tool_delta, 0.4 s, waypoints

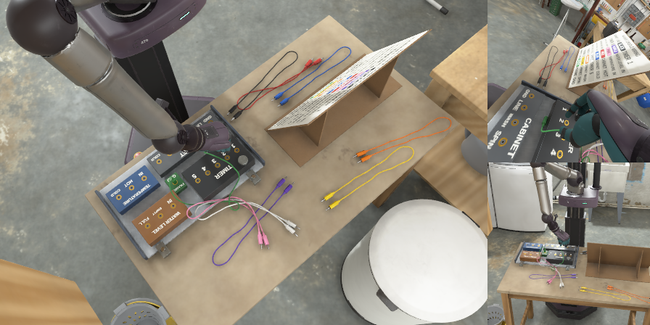R -135 1043 486, -9 100 3, 85 6 52, 9, tips 15 30 124, 15 65 126, 6 44 74, -10 40 66, -21 39 60. Base. Camera 1149, -5 92 38, 100 5 0

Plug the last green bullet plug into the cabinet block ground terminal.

R493480503494491485501t500500500i500500500m500500500r500500499l501500500 B500500500
